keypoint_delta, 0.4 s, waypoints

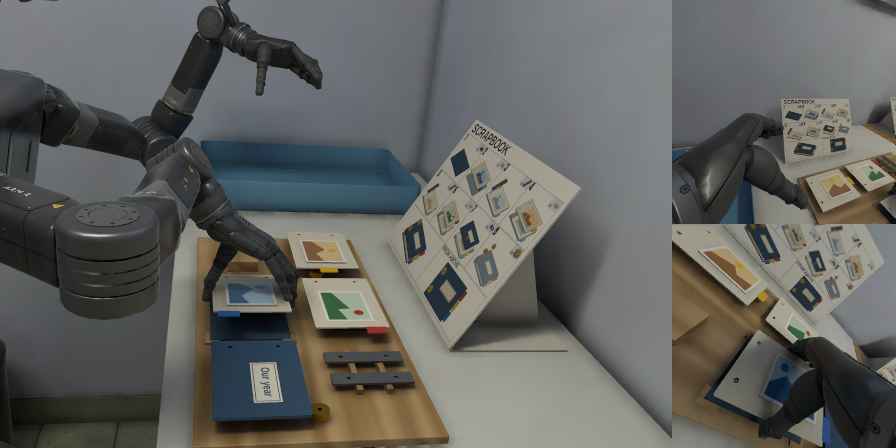R -85 480 918, 3 99 -11, 99 -1 16, 96, tips 16 -17 120, 21 108 123, 4 99 125, -12 105 121, -28 99 105. L -73 229 1351, 33 66 -68, -94 28 -18, 96, tips 15 12 123, 21 -106 124, 4 -106 125, -13 -107 122, -28 -104 102. Base. Camera 521, 3 36 93, 100 -10 0

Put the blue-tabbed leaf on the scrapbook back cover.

R500509500505500501495500499t499503501i500497501m500497500r500499500 L500500500500500500500501500 B500500500
